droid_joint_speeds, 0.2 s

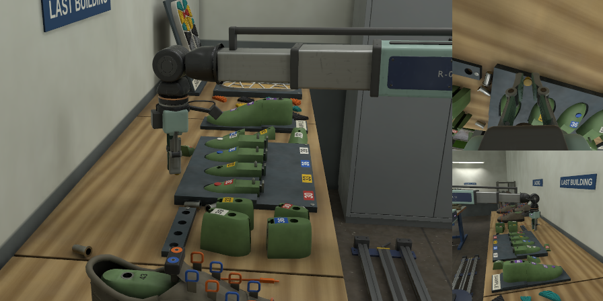R joints 9 88 131 131 0 -87 -29, 763 -111 64, 0 1 -100, 34 -94 -1, 14. Torso joints 682. Camera 547 1041 517, 8 -94 -34, -100 -9 2

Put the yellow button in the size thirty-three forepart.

[0.26, 0.03, -0.064, -0.064, -0.02, -0.02, 0.57, 1.00, 0.000]
